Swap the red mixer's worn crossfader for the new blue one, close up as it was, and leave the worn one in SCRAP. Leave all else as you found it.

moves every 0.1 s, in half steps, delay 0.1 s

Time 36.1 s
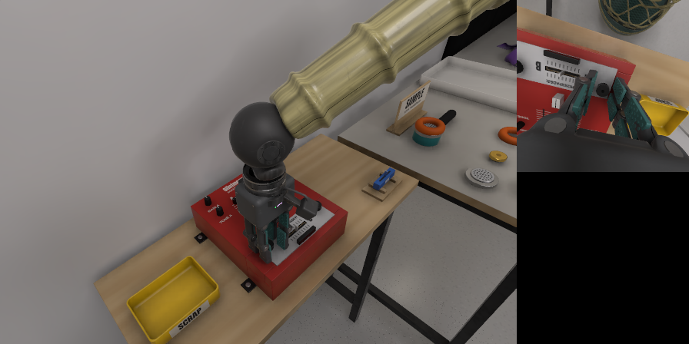C541 R499617336500600500426500433030e604503359

R498498500500618500500e470438413
R498498500502618500500e467438406
R500498500502618500500
R500500500500618500500e460448396
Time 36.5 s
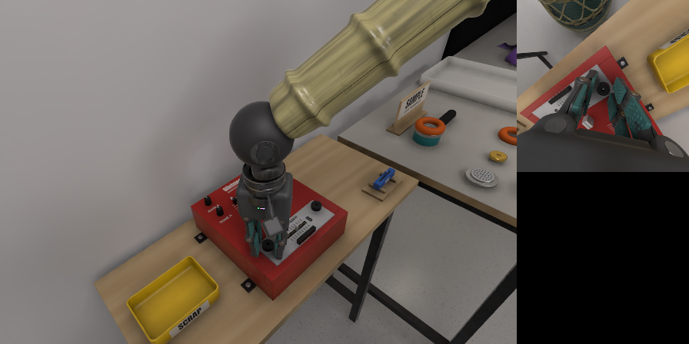C541 R499617336500600500404500527030e597490340

R500498500500590502479
R500498502500542502500
R502500502500510500500
R502500500
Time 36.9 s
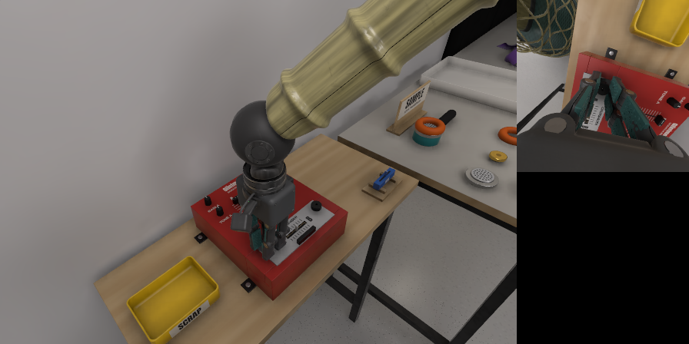C541 R499617336500600499430500572019e591482323

R502500500500472498500e511510529
R502500500500424498500e529530573
R502500498500390498500e541546598
R502502498500380498500
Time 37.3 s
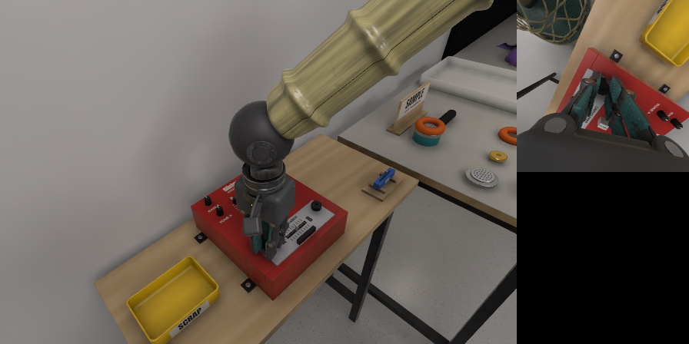C541 R499617336500600500410500543018e594485330

R502502498498378498500e540566606
R502502498498378498500
R502502498498378498500e529572595
R502502498498378498500
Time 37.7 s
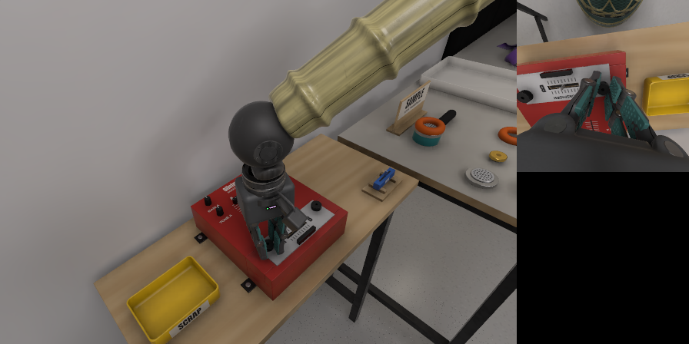C541 R499616336500600501410500456018e601497350

R502502496498380498500e521572580
R502502496498384498500
R504502496498384498500e514568564
R504502496498384498500
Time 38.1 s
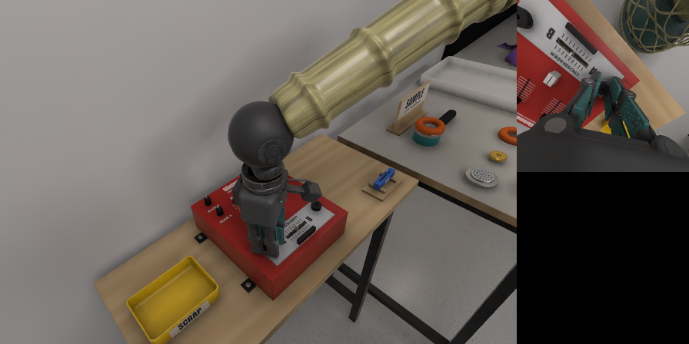C541 R499616337500600501476501403018e605511366

R504502496498386498500e507564553
R504502496498388498500
R504502496498388498500e504558545
R504500496498390498500
